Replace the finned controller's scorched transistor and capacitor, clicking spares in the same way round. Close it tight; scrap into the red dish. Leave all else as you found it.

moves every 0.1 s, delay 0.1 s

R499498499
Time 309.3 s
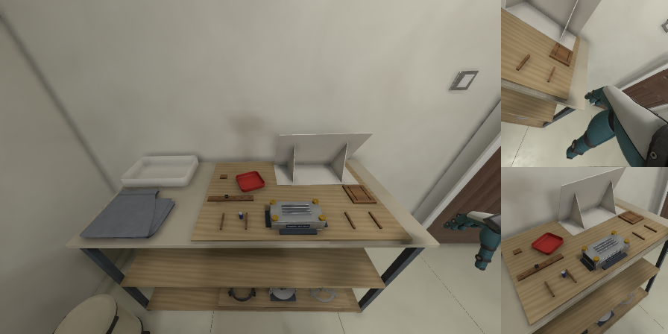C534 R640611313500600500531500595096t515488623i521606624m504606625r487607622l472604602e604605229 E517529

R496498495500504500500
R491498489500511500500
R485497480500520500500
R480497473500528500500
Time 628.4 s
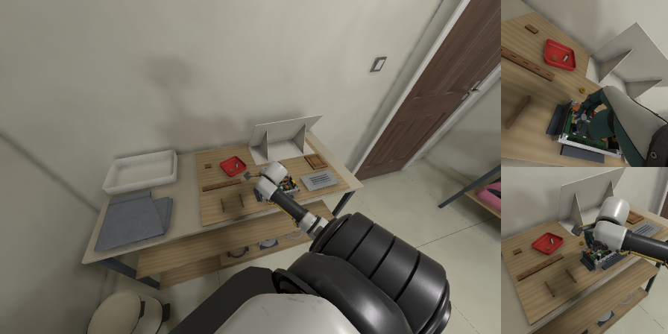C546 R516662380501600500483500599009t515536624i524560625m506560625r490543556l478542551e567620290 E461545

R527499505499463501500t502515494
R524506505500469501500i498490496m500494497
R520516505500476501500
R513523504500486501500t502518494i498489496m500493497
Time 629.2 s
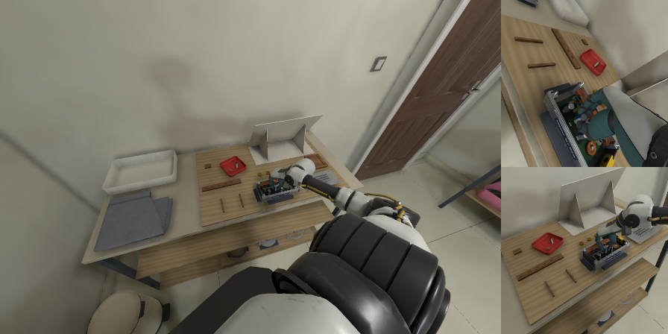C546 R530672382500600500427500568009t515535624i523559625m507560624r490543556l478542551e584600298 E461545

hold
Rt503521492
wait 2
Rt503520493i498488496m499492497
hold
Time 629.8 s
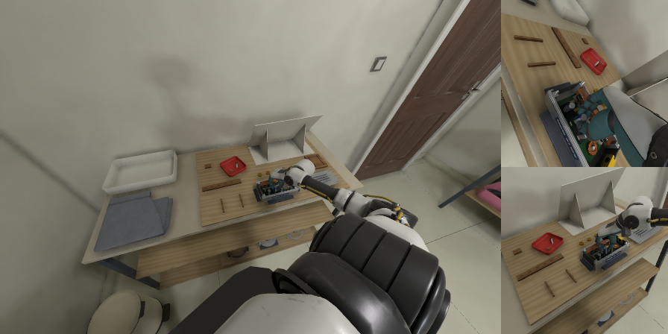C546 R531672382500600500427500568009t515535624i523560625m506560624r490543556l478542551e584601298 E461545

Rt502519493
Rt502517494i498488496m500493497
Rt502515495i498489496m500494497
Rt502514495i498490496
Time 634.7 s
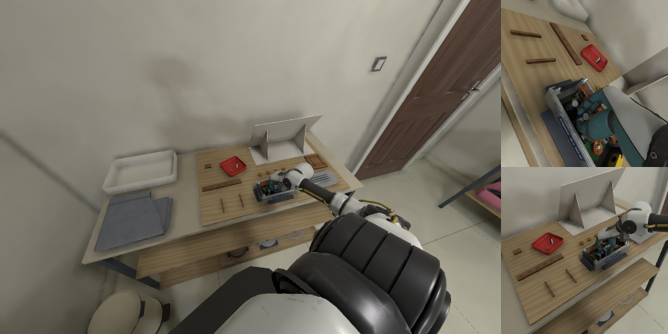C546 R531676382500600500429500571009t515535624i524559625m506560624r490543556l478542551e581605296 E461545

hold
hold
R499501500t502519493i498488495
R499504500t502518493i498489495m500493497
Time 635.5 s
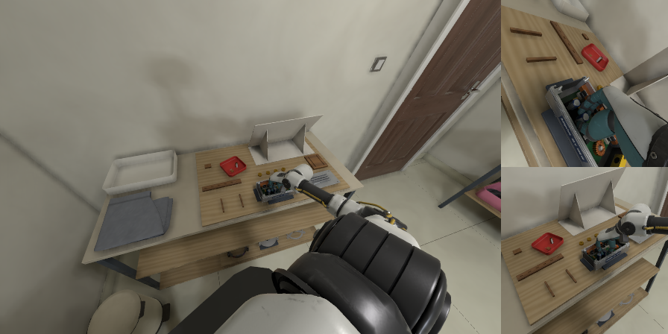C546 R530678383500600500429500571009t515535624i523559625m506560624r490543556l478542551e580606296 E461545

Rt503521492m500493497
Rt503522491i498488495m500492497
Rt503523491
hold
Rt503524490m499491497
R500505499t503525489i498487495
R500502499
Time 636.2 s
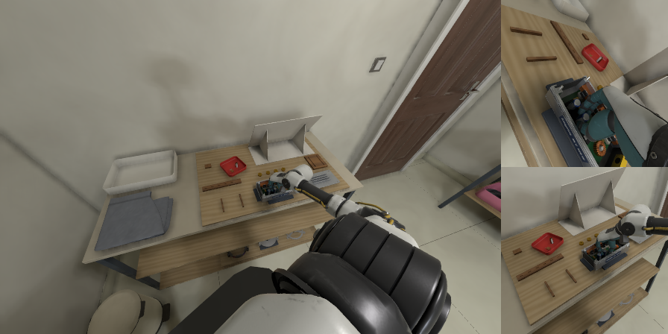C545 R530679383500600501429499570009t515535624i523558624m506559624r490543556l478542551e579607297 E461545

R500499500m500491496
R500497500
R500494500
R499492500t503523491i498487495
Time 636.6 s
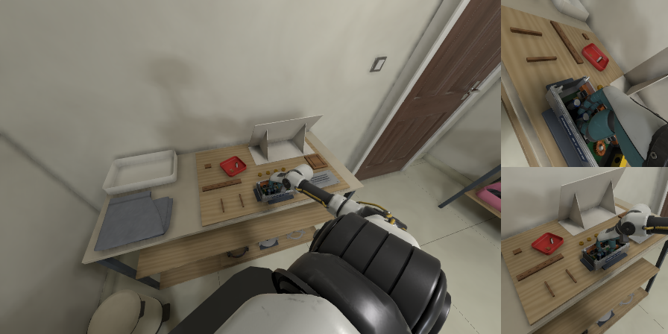C546 R531678382500600500429500571009t515535623i523559625m506560624r490543556l478542551e580606296 E461545

R499491500
Rt503521492i498488496m500491497
Rt503519493i497489496m500492497
Rt502518494
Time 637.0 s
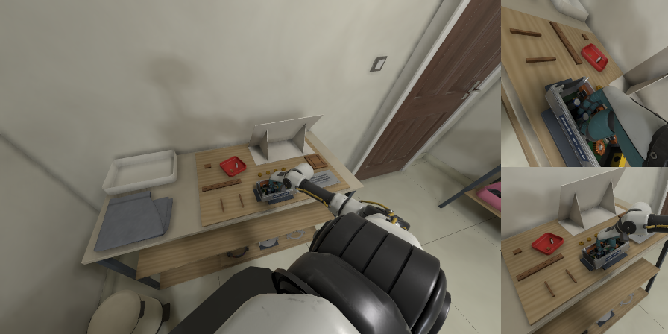C546 R531677382500600500429500571009t515536624i524559625m507560625r490543556l478542551e581605296 E461545

Rt502515494i498490496m500494497
Rt502513496i499492497m500496498
R499497499t502511496i499493497
R499498499m500495498
R499499499t502512496i498492497
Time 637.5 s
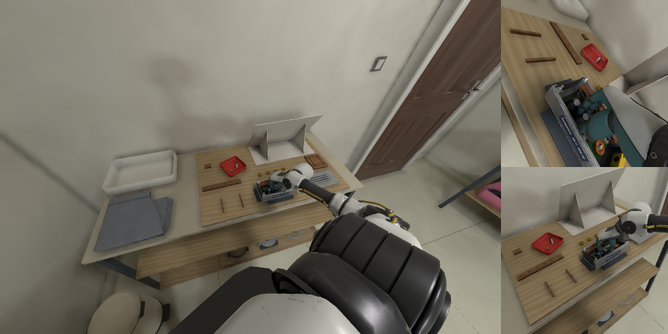C546 R531677382500600500429500571010t515535624i524559625m507561625r490543556l478542551e581605296 E461545

R499500499t502516495i498491497m500494497
R499500499t502519493i498490496m499493496
R499500499m499493497
Ri498491497m500494498
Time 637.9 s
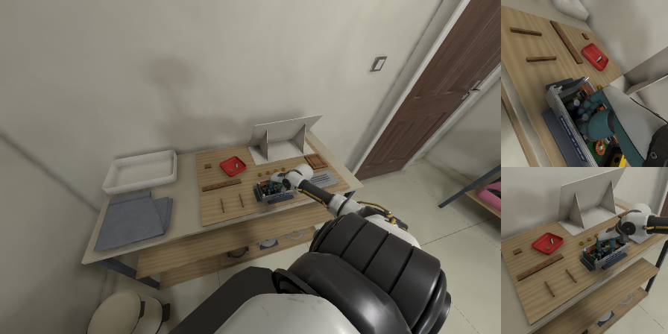C546 R531678382500600500429500571010t515534624i524558625m507560624r490543556l478542551e580606296 E461545

Rt503520493i498491497
Rt503520492i498490496m500493497
Ri498490496
Rt502518493m499494497
Rt501509497i499495499m500497499
Rt500500501i500501500m501500500
Rt500498500i500502500m501502500
Rt500498500i500503500m500503500
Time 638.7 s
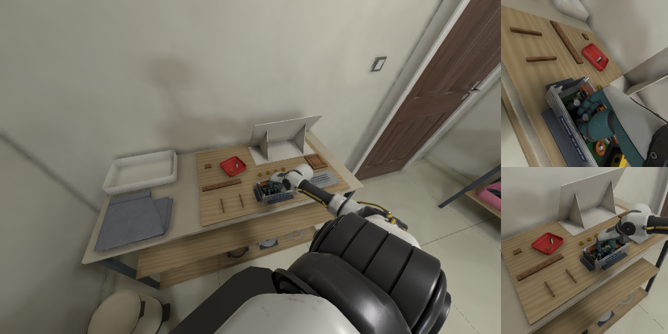C546 R531678382500600500429500571013t515533625i524560625m507561624r490543556l478542551e580606296 E461545

hold
Ri500501500
R499494499
R499485500
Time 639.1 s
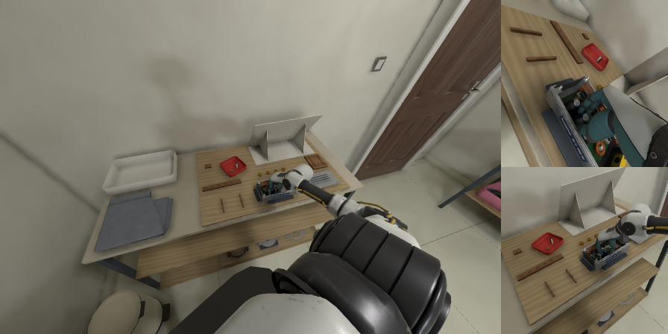C546 R531678382500600500429500571015t515532624i524562625m507562624r490543556l478542551e580606296 E461545

R499478500m500499500r500500501l500500501
R499476499t500499500r500499502
R499482499i500501500m500500501r500498503l500499503
R499490499r500497504l500499503
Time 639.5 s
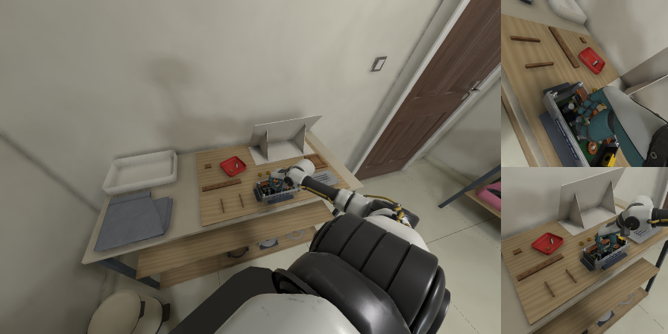C546 R531671382500600500429500571016t515531624i524562625m506562624r490542557l478541552e585600298 E461545

Rr500499506l501498505
Ri500501500m500501500l501500503
R499498500r500500502l500500503
Rr500500502l500500502
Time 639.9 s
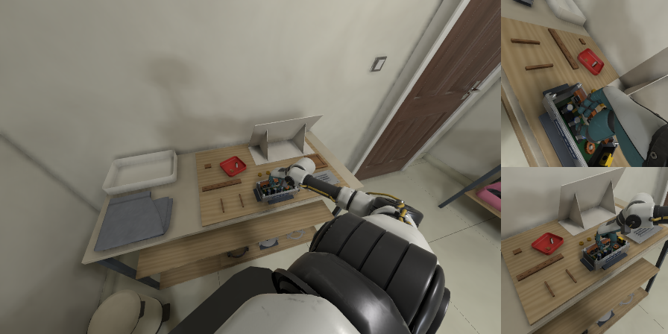C546 R531669382500600500429500571017t515531624i524563625m507563625r490540563l478540557e586598298 E461545

Rr500500502
R500492501500501500500t500487500i500512500m500512500r500500502
R502480504t500480500i500520500m500519500l501500501
R507476514500504500500r500500501
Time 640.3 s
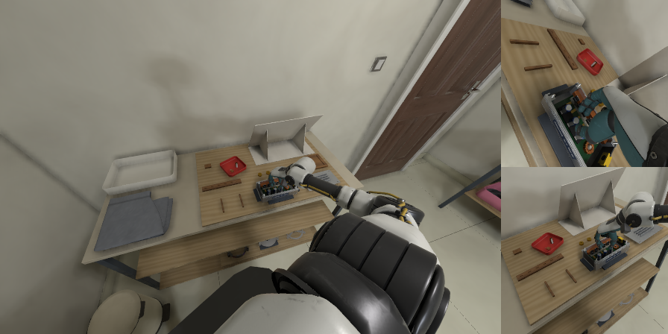C546 R531668383500600500430500571031t515524624i524570625m507570625r490540565l478540559e586597299 E461545

R516483529500509500500l500499501
R519492536500511500500
R516497531500509500500
R510498520500506500500
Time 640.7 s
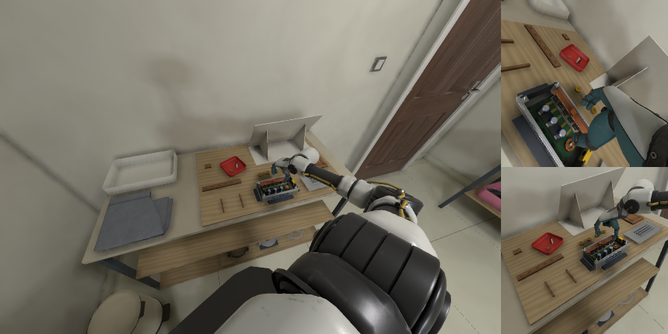C546 R537662394500600500438500578057t515511624i524583625m507582625r490540566l478539560e586593304 E461545

hold
R500498501
hold
hold
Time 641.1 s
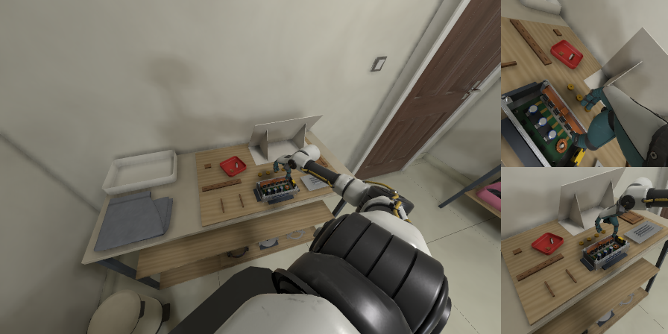C546 R539662397499600500441500581057t515511624i524583625m507582625r490540566l478539560e583596305 E461545

B500500499
B498495489
B495486472
R502499499 B493478457
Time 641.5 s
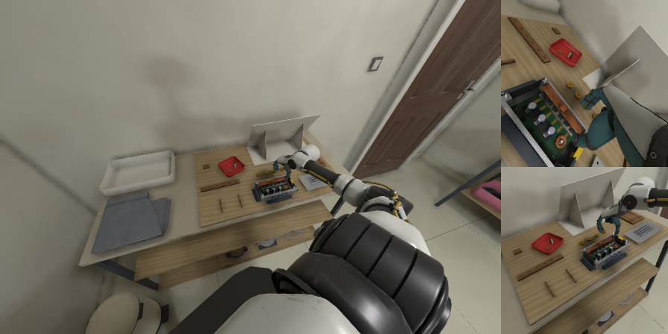C546 R540662397500600500441500581057t515511624i524583625m507582625r490540566l478539560e583596306 E461545

B491473448
B491473447
B492477455
B495486472
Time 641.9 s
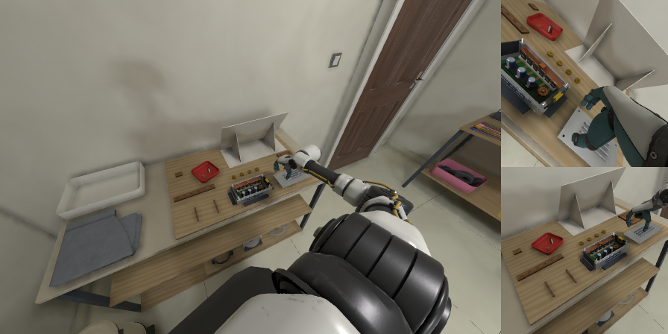C546 R539663397499600500441500581057t515511624i524583625m507582625r490540566l478539560e579596306 E461545

hold
hold
hold
hold
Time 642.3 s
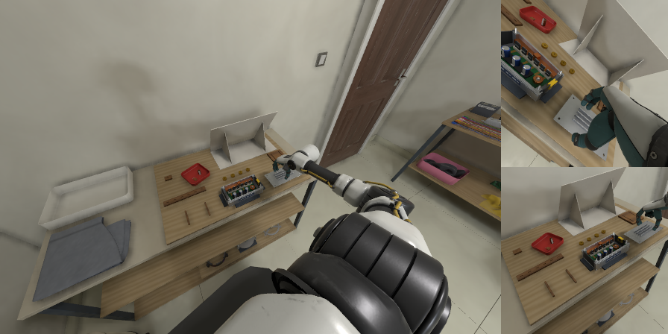C546 R538662397500600500441500581057t515511624i524583625m507582625r490540566l478539560e583596305 E461545

hold
hold
hold
hold
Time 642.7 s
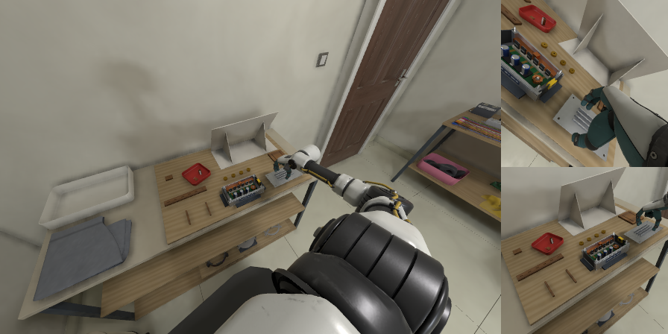C546 R539662397499600500441500581057t515511624i524583625m507582625r490540566l478539560e582596305 E461545

hold
R503498508500503500500
R509499518500505500500
R515499528500508500500
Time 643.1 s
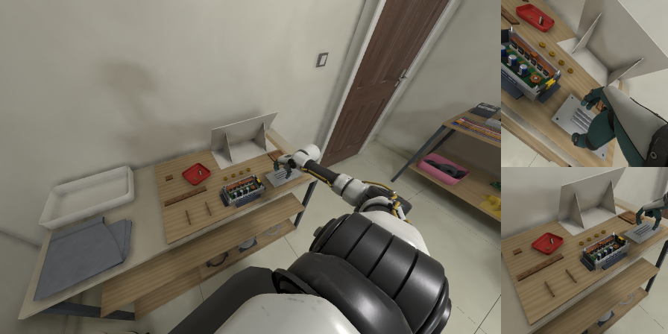C546 R540662400499600500443500582057t515511624i524583625m507582625r490540566l478539560e582596306 E461545

R517502532500510499500
R514510529501509499500
R509520519501506499500
R504523509
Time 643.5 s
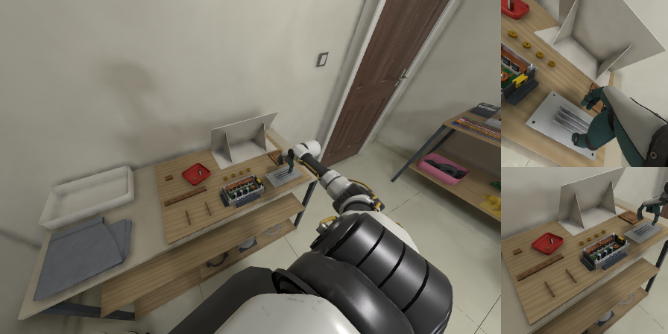C546 R546665411500600500453500588057t515511624i524583625m507582625r490540566l478539560e571601311 E461545

R501518502
R499509499
hold
R500499498
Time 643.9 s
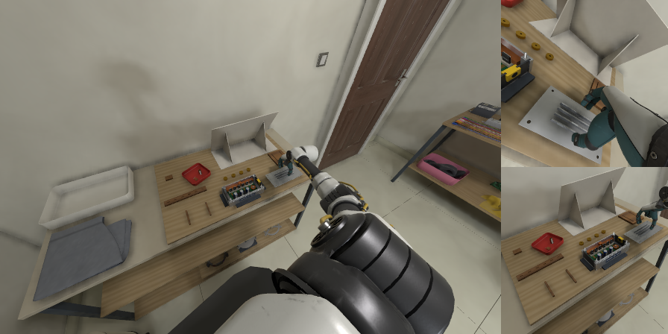C546 R547672413500600500454500589057t515511624i524583625m507582625r490540566l478539560e564605313 E461545

hold
hold
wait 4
R500497498
hold
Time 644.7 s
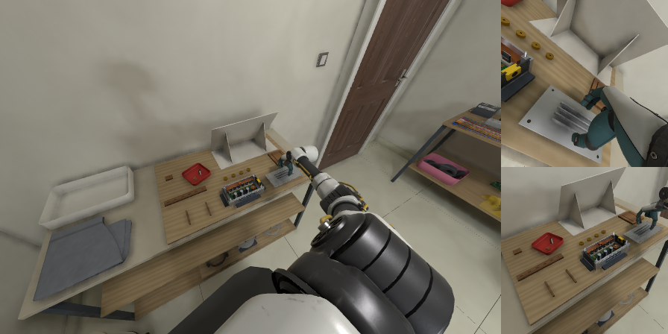C546 R547672413500600500454500589057t515511624i524583625m507582625r490540566l478539560e564605313 E461545

hold
hold
R501506499
R501514500500499500500
R500517500
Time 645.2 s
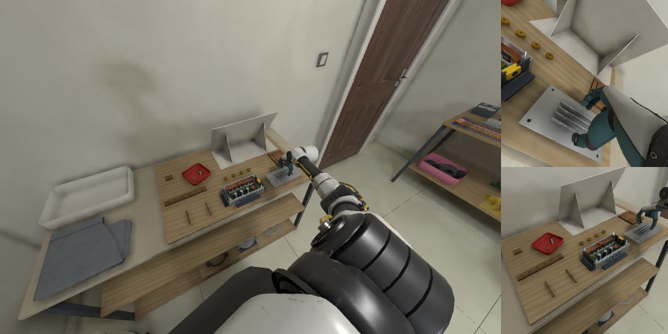C546 R548674413500600500454500589057t515511624i524583625m507582625r490540566l478539560e562606314 E461545

R499513499500499500500
R499507498
hold
R499498498500500500500
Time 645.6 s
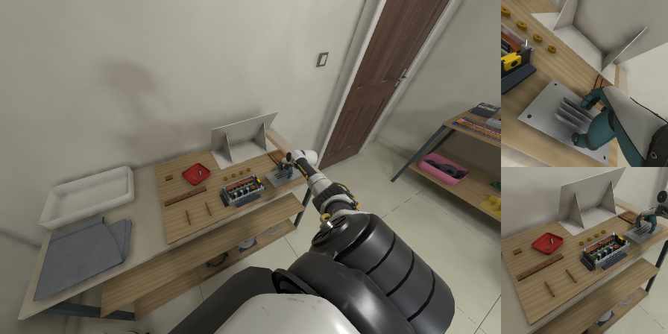C546 R548679413500600500453500588057t515511624i524583625m507582625r490540566l478539560e559606315 E461545

R500497498
hold
Rt500513500i500487500m500488500
hold
Rt500503500i500496500m500496500
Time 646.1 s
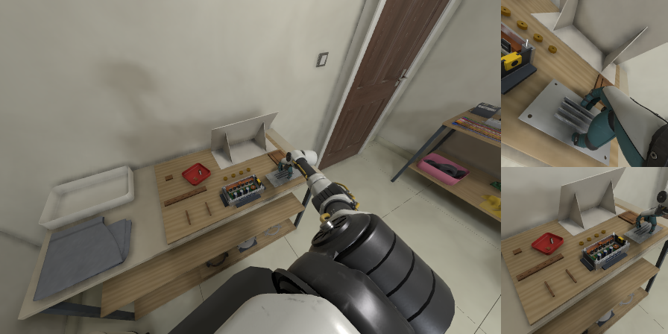C546 R548679413500600500453500588051t515513624i524580625m507580625r490540566l478539560e558606316 E461545

Rt501510498i499499499m499498498r500500499l501500499
Rt502527493i498491498m499491496r500500497l501500497
Rt504540486i498482496m499483494
Ri498481496m500482494r500500497l501500497
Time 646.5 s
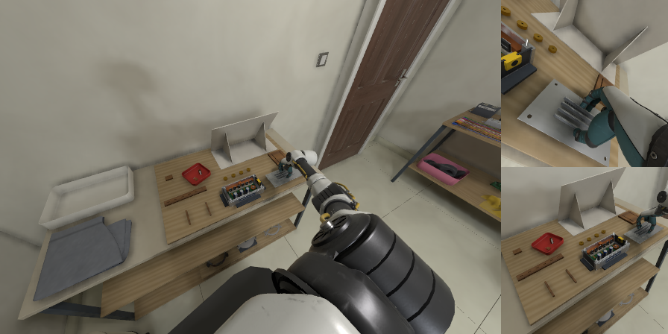C546 R548679413500600500453500588040t515520624i524576625m506575625r490540565l479539559e558606316 E461545

Rt504539486i498477495m500478493r500500497l501501497
Rr500500497
Rt504539485r500500497l500500498
Rt504539485i498480494m499480493r500501497l500500498
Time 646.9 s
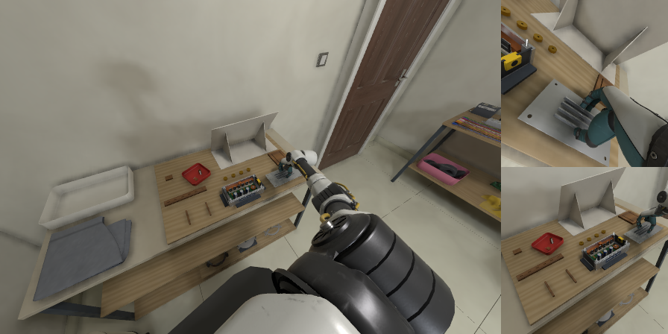C546 R548679413500600500453500588039t515521624i524574625m507574625r490540561l479540555e558606316 E461545

R499496498t503535488i498482495m499483494l500500498
R499490498t503533489i498483496m499484495r500501498l500501498
R499482499t503532490i498484496
R500478499t503531490m499485495r500501498l500501499
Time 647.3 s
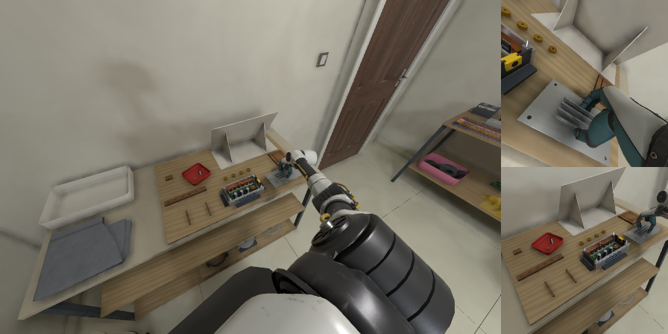C546 R548678413500600500453500588039t515520624i524574625m507574625r490541558l479540552e561606315 E461545

R500479498t503530491i499485497l500501499
R500486498r499501499
R499493498
hold
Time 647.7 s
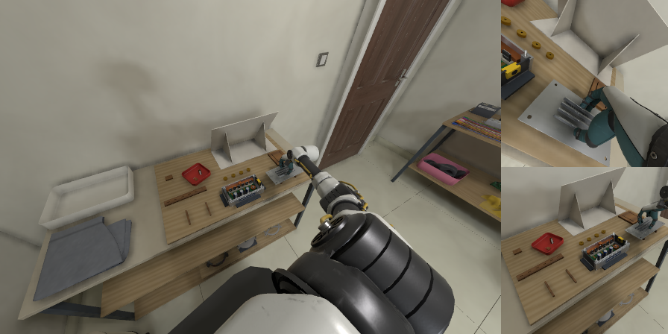C546 R548672413500600500453500588039t515520624i524574625m506574625r490542556l478541551e564604314 E461545

hold
R499485498
R496474497
R482471493
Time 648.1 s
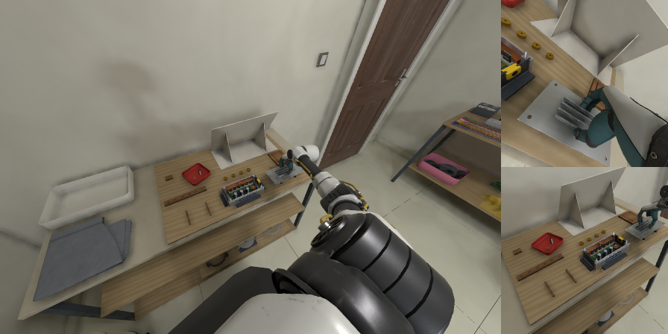C546 R548669412500600500453500588039t515520624i524574625m506574625r490542556l478541551e567603313 E461545

R466478487
R453486483t503531490i498484496r500501500
R448493482500501500500
R445498481
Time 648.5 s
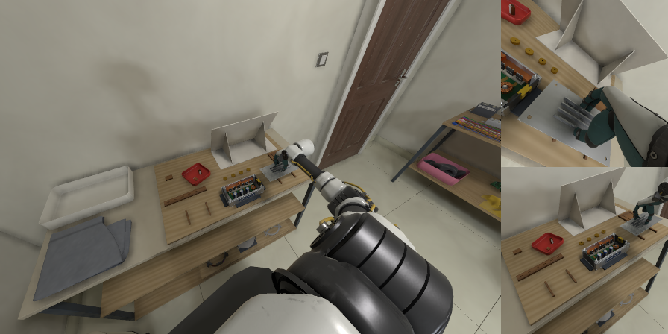C546 R536662409500600500453500588039t515520624i524574625m506574625r490542556l478541551e568605310 E461545

R445499481
R446498482500501500500t503532490i499483496m500484495
R447497482
R449498482
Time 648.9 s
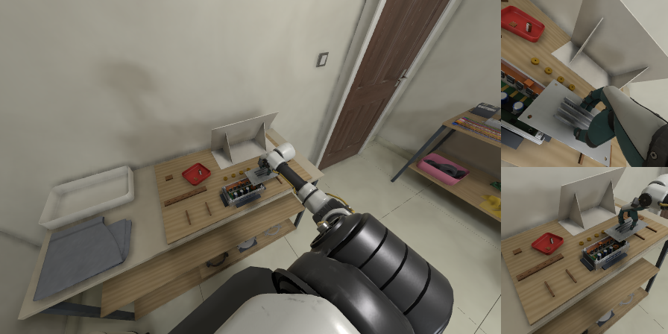C546 R515662402500600500454500589039t515520624i524574625m506574625r490543556l478541551e557615306 E461545

R454498484
R463498487
R474497491
R487498495
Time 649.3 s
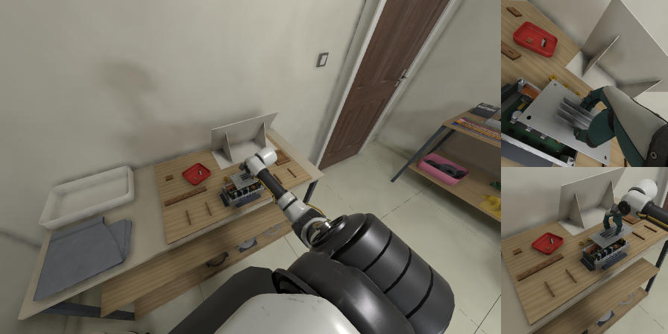C546 R497662396500600500454500589039t515520624i524574625m507574625r490543556l478541551e542622303 E461545

R495498498500501501500t502531490i498484496m499485495
hold
R500497499500500500500
hold
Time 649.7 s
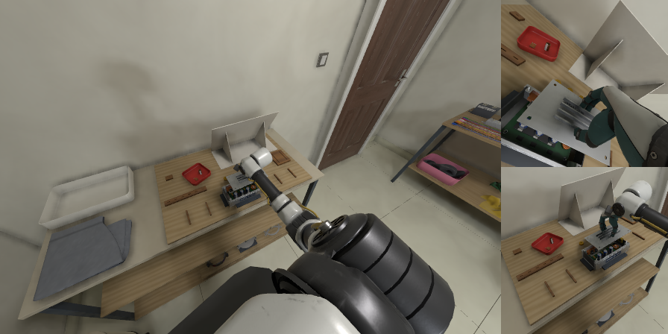C546 R494662395500600500455500589039t514520624i524574625m507575625r490543556l478541551e539623302 E461545

R500497498
hold
hold
Rt504531490m499484495
hold
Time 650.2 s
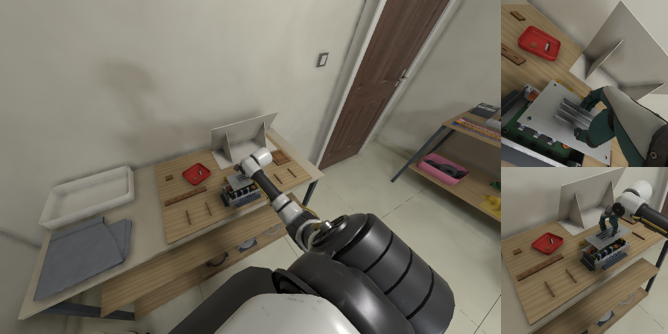C546 R494662395500600500455500589039t514520624i524574625m507575625r490543556l478541551e539623302 E461545

hold
R496498491
R492499482500501500500
R488500475500502500500
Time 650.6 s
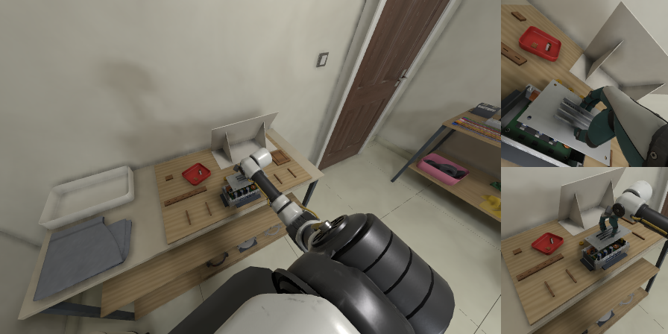C546 R493662393500600500455500589039t514520624i524574625m507574625r490543556l478541551e539623301 E461545

R488500475
R490502480
R494504486
R497504493500501500500
